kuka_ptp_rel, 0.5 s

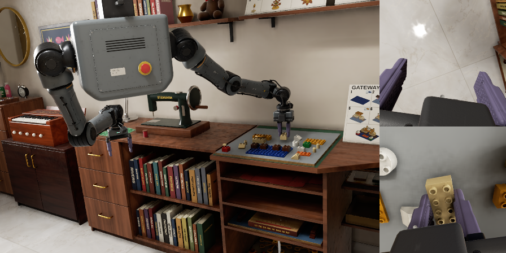R joints 29 43 72 32 57 -71 94, 196 -814 811, 0 0 -100, 73 69 0, 30. L joints 15 -9 -28 79 -7 -97 36, 464 -12 809, 0 0 -100, 0 -100 0, 94. Torso joints 477. Base. Camera -1371 257 1367, 91 -33 -25, -36 -93 -9

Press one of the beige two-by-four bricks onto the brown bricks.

R: PTP_REL {A1 -21.76, A2 -13.00, A3 -6.63, A4 31.12, A5 5.25, A6 -24.51, A7 -39.58}
R: GRIP(0.0)
L: PTP_REL {A1 0.14, A2 -0.07, A3 0.01, A4 -0.16, A5 0.01, A6 0.04, A7 0.00}
